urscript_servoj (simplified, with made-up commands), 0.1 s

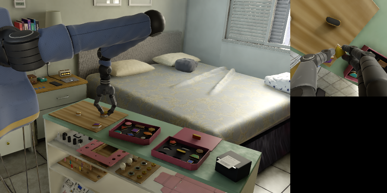R joints 103 28 -124 113 -61 0 -131, 672 -122 85, 0 -1 -100, 54 -84 1, 18, tips 0 -21 176, 15 19 178, -15 21 178. Torso joints 779. Base. Camera -597 -1173 798, 80 49 -35, 53 -84 5
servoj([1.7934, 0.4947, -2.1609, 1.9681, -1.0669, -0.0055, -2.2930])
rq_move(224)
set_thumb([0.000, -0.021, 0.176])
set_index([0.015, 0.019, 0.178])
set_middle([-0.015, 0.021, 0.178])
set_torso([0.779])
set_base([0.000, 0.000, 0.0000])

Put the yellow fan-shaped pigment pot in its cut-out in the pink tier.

servoj([1.8034, 0.5787, -2.1638, 2.0152, -1.1081, -0.0297, -2.1017])
rq_move(249)
set_thumb([0.000, -0.012, 0.173])
set_index([0.015, 0.011, 0.176])
set_middle([-0.015, 0.014, 0.176])
set_base([0.000, 0.000, 0.0004])
